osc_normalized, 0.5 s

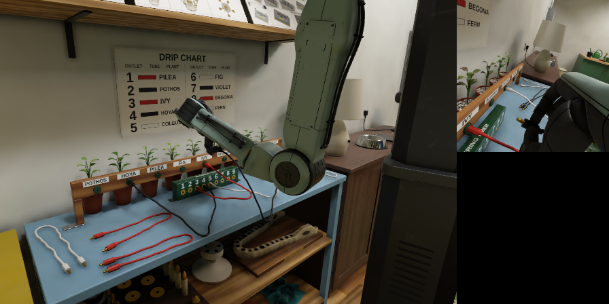R 497 -213 976, 30 -34 -89, -29 -92 26, 0, tips 24 42 128, 25 67 131, 8 54 76, -14 52 68. Base. Camera -109 573 1263, 56 -78 -28, -81 -59 1

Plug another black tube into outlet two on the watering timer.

[0.262, 0.241, -0.609, -0.020, 0.038, -0.029, 1.00, 0.000, 0.000, 0.000, 0.000, 0.000, 0.000, 0.000, 0.000, 0.000, 0.000, 0.000, 0.000, 0.000, 0.000, 0.000]
